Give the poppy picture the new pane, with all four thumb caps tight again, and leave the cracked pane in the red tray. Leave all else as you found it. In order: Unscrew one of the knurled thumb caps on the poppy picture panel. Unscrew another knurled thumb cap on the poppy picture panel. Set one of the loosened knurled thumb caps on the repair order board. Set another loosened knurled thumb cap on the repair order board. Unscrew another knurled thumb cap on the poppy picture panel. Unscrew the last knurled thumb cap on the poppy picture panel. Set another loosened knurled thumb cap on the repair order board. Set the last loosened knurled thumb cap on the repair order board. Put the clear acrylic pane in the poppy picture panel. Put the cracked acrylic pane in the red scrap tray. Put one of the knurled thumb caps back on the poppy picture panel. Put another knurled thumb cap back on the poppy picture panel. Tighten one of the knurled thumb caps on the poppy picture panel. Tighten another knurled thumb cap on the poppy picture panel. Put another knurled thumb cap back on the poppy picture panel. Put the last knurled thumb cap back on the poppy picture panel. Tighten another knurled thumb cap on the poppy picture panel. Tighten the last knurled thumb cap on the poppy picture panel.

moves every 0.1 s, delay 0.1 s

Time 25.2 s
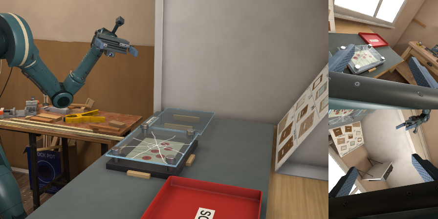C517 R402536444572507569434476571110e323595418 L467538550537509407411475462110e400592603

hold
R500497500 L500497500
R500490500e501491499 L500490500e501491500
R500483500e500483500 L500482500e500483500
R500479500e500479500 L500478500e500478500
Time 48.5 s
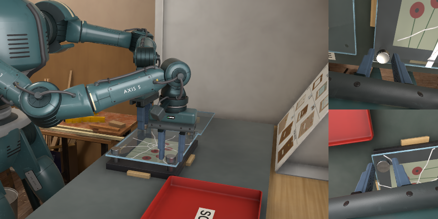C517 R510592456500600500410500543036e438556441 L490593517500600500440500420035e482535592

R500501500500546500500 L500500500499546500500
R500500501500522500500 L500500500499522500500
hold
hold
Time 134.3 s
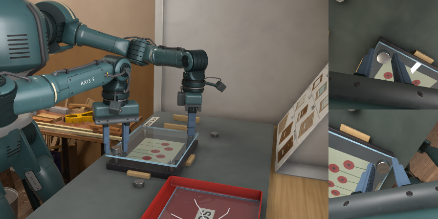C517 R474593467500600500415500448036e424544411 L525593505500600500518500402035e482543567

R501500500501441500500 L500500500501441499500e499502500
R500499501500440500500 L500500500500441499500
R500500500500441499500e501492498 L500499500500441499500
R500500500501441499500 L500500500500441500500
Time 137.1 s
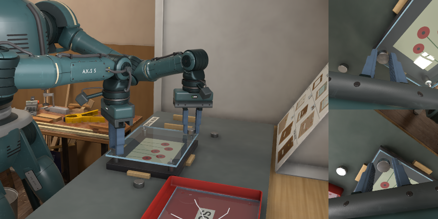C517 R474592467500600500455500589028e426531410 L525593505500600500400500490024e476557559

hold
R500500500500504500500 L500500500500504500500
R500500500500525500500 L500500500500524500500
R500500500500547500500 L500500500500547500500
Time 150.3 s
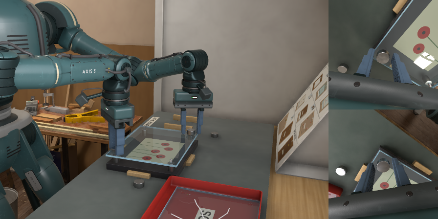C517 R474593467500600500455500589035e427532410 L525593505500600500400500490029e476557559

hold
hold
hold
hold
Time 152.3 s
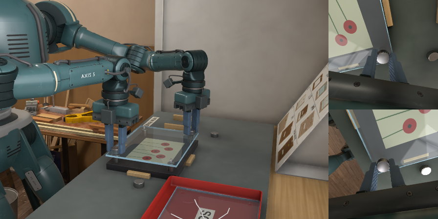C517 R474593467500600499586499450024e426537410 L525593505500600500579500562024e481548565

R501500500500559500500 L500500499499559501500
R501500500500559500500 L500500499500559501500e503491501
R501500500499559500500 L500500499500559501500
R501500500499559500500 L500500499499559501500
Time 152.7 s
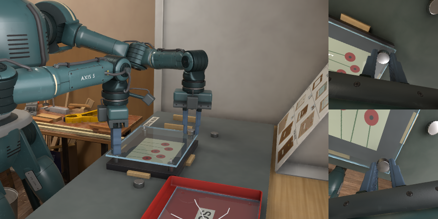C517 R474593467500600500515500401024e425540410 L525593505500600500597500478024e482545567

R501500500499558500500 L499500499499559501500
R501500500499559500500e500505502 L499500499500559501500
R501500500499560500500 L499500499500559501500
R501500499499559500500 L499500499500559501500
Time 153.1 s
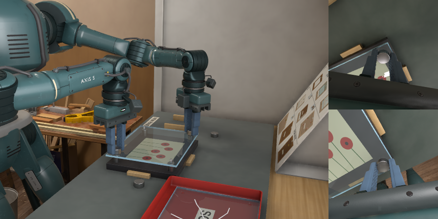C517 R474593467500600500425500434024e424544411 L525594505500600500534500406024e482542567

R501500499499558501500e499506502 L499500499500559501500e502493501
R501500499499555501500 L499500500500555501500
R501500499500535500500 L499500500500534501500
R501500499500512500500 L499500500500512501500
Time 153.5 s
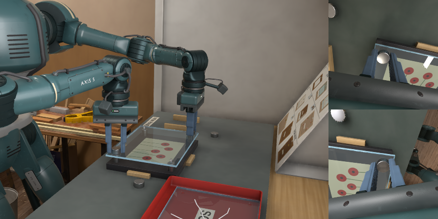C517 R474593467500600500400500510024e424547412 L525594505500600500455500411024e483540568

hold
hold
R500500499500500500512 L499500500500499500512
hold
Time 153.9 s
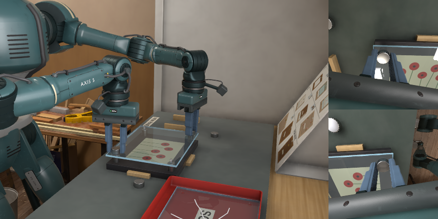C517 R474593467500600500401500514024e424547412 L525594505500600500450500413024e483540568

hold
L500500501500500501500
R500500500499495500500 L500500501500496501500
R500500500500475500500 L500500500500475500500
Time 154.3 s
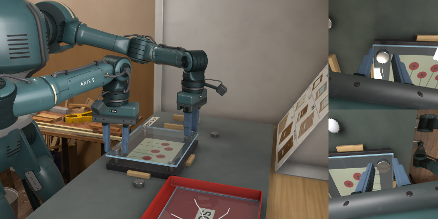C517 R474593467500600500401500514036e424547412 L525593505500600500451500413036e483540568

R500500500501453500500 L500500500500453499500
R500500500501443500500e502490498 L500500500500443499500
R500500500500442500500 L500500501501442500500
R500500500500441499500 L500500500501441500500
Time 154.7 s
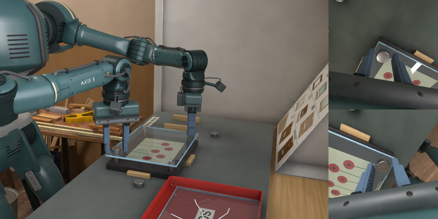C517 R474593467500600500415500448036e425543411 L525593505500600500518500402036e482542568

R500500500501441500500 L500500500500441500500e500502499
R500500500501441500500 L500500500500441499500
R501500500501441500500 L500500500501441499500
R500500500500441500500e502491499 L499500500500441500500
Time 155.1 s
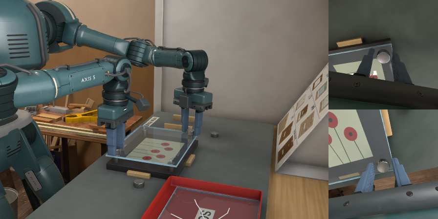C517 R474593467500600500487500401036e425541410 L525593505500600500588500452036e482544567

R500500500500441499500 L500500500500441500500
R500500500501441499500 L501500501500441500500
R500500500501441500500 L500501500500441500500
R500500500500441500500 L500500500501441500500
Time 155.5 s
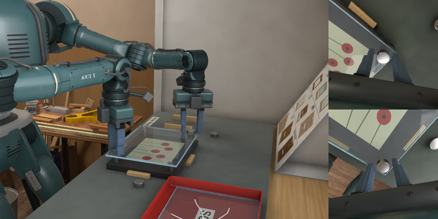C517 R474593467500600500568500427036e425538410 L525594505500600500593500537036e481547566

R500500501500440500500e502493500 L500500500501441500500
R500499500501441500500 L500500500500441499500e499505498
R500500500501442500500 L500500500500442499500
R500500500501441499500 L500500500500441500500
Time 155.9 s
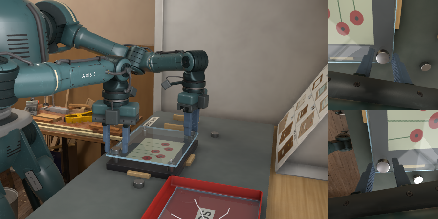C517 R474593467500600500600500507036e426536410 L525593505500600500530500595036e480550565

R500500500500441499500e501492499 L499500499501441500500
R500500500500441500500 L500500500501441500500
R500500500501440500500 L500500500500441499500
R500500500501441500500 L500500500500440499500e497506497
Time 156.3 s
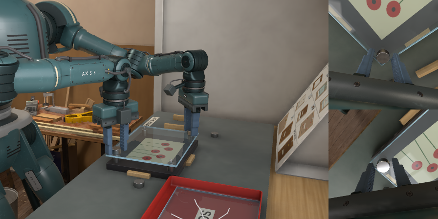C517 R474593467500600500557500582036e426533410 L525594505500600500445500583036e478554563

R500500500500442500500 L500500500500441500500
R500500500500441499500 L500500500500441500500
R500500500501444500500 L500501500501445500500
R500500500501466500500 L500500500501466499500
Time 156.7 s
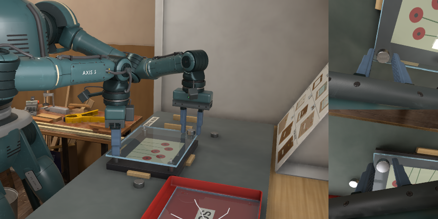C517 R474593467500600500484500599036e426532410 L525594505500600500402500521036e477556561

R500500500500488500500 L500500500500488499500
R500500500500498500500
hold
hold
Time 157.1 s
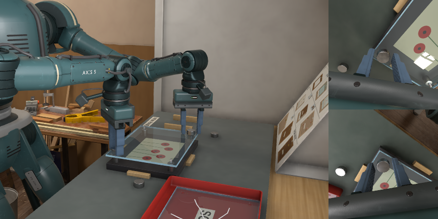C517 R474593467500600500454500589036e426532410 L525594505500600500400500490036e476557560

R500500500500500500464 L500500500500500500464
Re500495499
hold
hold
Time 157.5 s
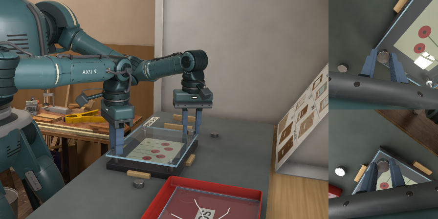C517 R474593467500600500454500589024e427532410 L525594505500600500400500490024e476557560

R500500500500505500500 L500500500500504500500
R500500500500525500500 L500500500500525501500
R500500500499546500500 L500500500500547501500
R500500500499556500500 L500500500500557500500e506490508
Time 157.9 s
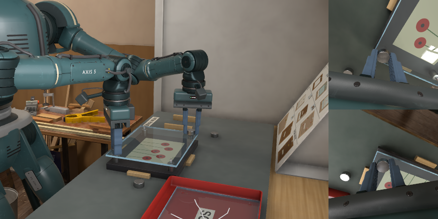C517 R474593467500600500488500599023e426532410 L525594505500600500403500526023e477556561

R500500500499559500500 L499500500500559501500
R500500500499559501500 L499500500500558501500
R500500500499560501500 L499500500500559501500
R500500500499560500500e500501500 L499500500500559501500
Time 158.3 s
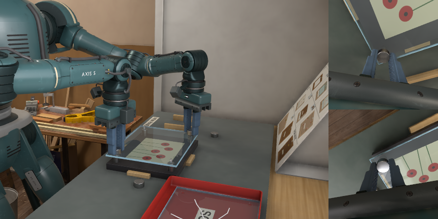C517 R474593467500600501561500579023e426534409 L525594505501600500449500586023e478553563

R500500500499560500500 L499500500500560501500
R500500500499559501500 L499500500500560501500
R500500500499558501500 L499500501500559501500e504490504
R500500500499559501500 L499500501500559501500
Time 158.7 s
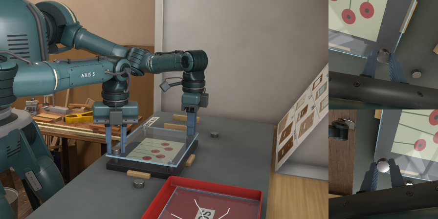C517 R474593467500600500600500502023e426536409 L525594505501600500535500594023e480550565

R501500501500560501500 L499500501500559501500
R501500500500559501500 L499500501500558501500
R501500500499558500500e500504501 L499500501500558501500
R501500500499559500500 L499500501500559501500
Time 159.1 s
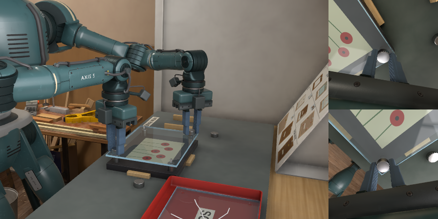C517 R474593467500600500556500417023e425539410 L525594505501600499598500522023e481546567

R501500500500559500500 L499500501501559501500
R501500500499559500500e499504500 L500500501501559501500
R501500500499559500500 L500500501500559501500
R501500500499559500500 L500500501500559501500e502492503
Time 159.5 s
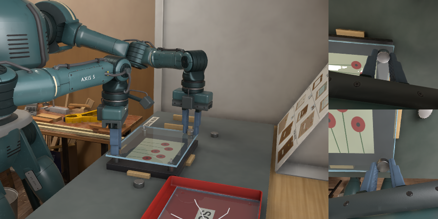C517 R474593467500600500472500404023e425541410 L525594505500600500579500438023e482544567

R501500500499560500500 L500500501500559501500
R500500500500560500500 L500500501500560501500
R500500500500561500500 L500500500500561500500
R500500500499560501500e500505502 L500500500500560500500
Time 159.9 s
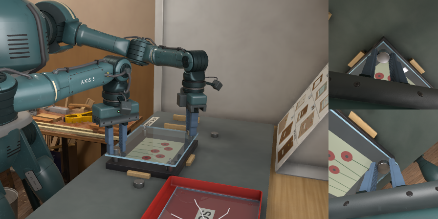C517 R474593467500600500413500451024e424544411 L525594505500600500514500401024e483542568

R501500500499557501500 L500500500500556501500
R502500500500535500500 L500500500500535501500
R502500500500513499500 L500500500499513500500
hold
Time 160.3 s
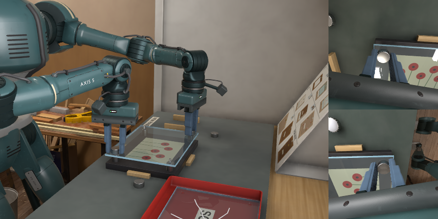C517 R473593467499600500401499513024e424546412 L525594505500600500452500412024e483541568

R503500501 L500500500500501500500
hold
R503500501500500499516 L500500500500500500516
hold
hold
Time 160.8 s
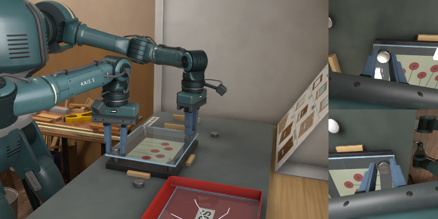C517 R474593467500600500401500514031e424546412 L525594505500600500451500413028e483541568

hold
R499499500 L500499500500499500500
R500496500500496500500 L501497500500491500500
R500492499500491500500 L501492500500480500500
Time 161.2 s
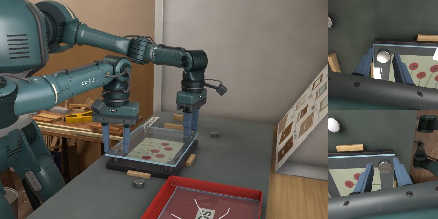C517 R474593467500600500401500512040e424546412 L525593505500600500456500410039e483541568

R500488499500485500500 L500487500500465499500e501495502
R501485499500481499500 L501484501499454498500e502494504
R504485497500479496500 L504485503497448497500e501497508
R506487494500478494500 L507488506495446495500
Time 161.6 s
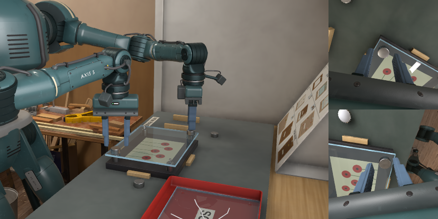C517 R475587467502600500401501489040e425543411 L526588506502600499507499400039e483539569

R509493490499478492500 L511492509492447493500
R512498487498478491500 L514497512490448492500
R515500483497478492500 L518499516489448493500
R517500479496479493500 L520500519489448495500
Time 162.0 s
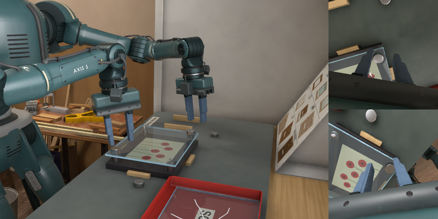C517 R479585462514599499411512457040e422541407 L531585510515598492576483437039e483541577

R517500478496479496500 L520500522489448499500
R516500477496478499500 L520501523490448503500
R515502478496478503500 L519503524492447507500e501498498
R514504479496479506500 L516505521494448510500
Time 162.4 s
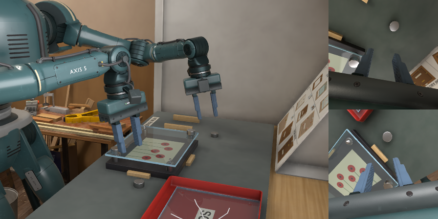C517 R486585452518598498430511430040e419539404 L540585519521597491597480512039e481545582

R511507483498478508500e508493505 L513508519496448511500
R508510486499478509500 L510512516498448512500
R506512489499480508500 L507513512499452511500
R504512492500482507500 L505512508500458509500
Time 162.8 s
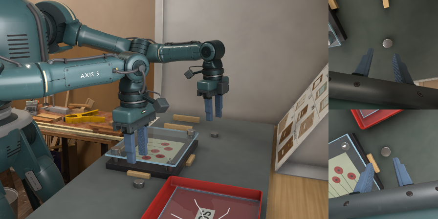C517 R490589444504600499458501409040e423537407 L546590527505600498555499583039e483542573

R502510496500488504500 L502510505501472505500
R501507498500495502500 L501507502501487502500
hold
hold
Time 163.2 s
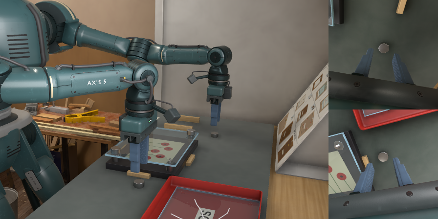C517 R491592443500600500469500405040e424538408 L547593529500600500531500595039e483542568

L500500500
L500500501500500500500
hold
L500500500
R500503500 L500502500
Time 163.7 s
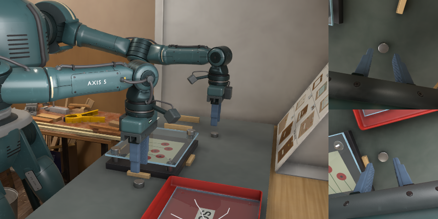C517 R491592443500600500468500405040e424538408 L547593529500600500531500595039e483542568

R499507500 L500507500
R499513500 L500513500
R500517500 L500517500500501500500
R500518500 L500518500
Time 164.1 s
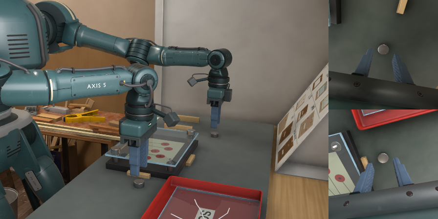C517 R490595443500600500468500405040e424539409 L547596529500600500531500595039e482543568

R500516500 L500516500
R500513500 L500512500
R500509500 L500509500
R500505500 L500506500
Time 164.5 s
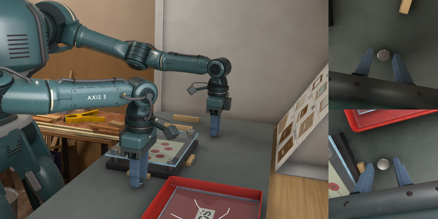C517 R491602443500600500468500405040e423543410 L547603529500600500532500595039e481546566

hold
R500501500
hold
R500500500
R500500500500500500460 L501500500500500500460
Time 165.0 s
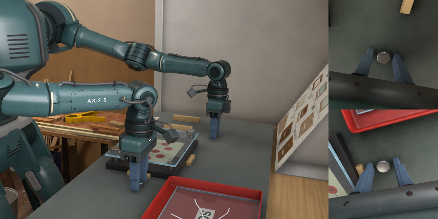C517 R491603443500600500468500405040e423543410 L547604529500600500532500595039e481546566

hold
L500500500
hold
hold
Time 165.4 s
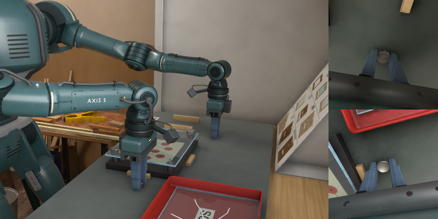C517 R491603443500600500468500405024e423543410 L547604529500600500532500595024e481546566

hold
R500497500500495500500 L500498500500498500500
R500493500500485500500 L500493500500493500500
R500487500500471499500 L500486500500487500500
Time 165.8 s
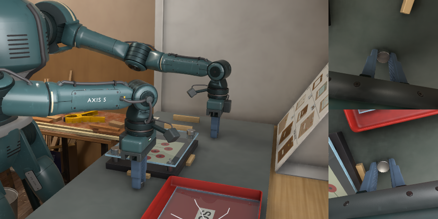C517 R491602443500600500479500402024e423542409 L547603529500600500527500596024e481545566

R500480500500458499500e501485496 L500479500500482500500
R501475500500449500500 L498474499499478498500
R502475502500446500500 L496472498498476493500
R504479503500449499500 L492475497495478489500e495511536
